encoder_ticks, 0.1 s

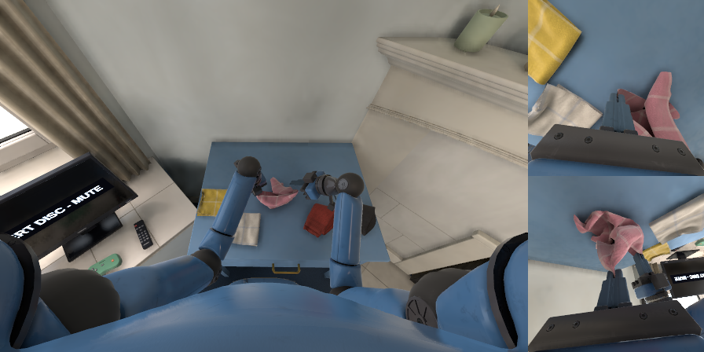R joints 6 -2 122 40 -92 -49, 487 -117 348, 42 60 -68, -82 57 0, 2. L joints -23 13 99 -1 -103 -128, 507 37 258, 15 -5 -99, 47 -87 11, 2. Torso joints 679. Base. Head 0 56. Camera 101 0 987, 56 0 -83, 0 -100 0
2120,2021,3441,2503,999,1485,2,1786,2200,3170,2040,875,587,2,679,0,0,2048,2048,2688

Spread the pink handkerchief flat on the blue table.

2126,2035,3447,2517,989,1496,0,1800,2182,3234,2043,875,654,0,679,0,0,2048,2048,2688
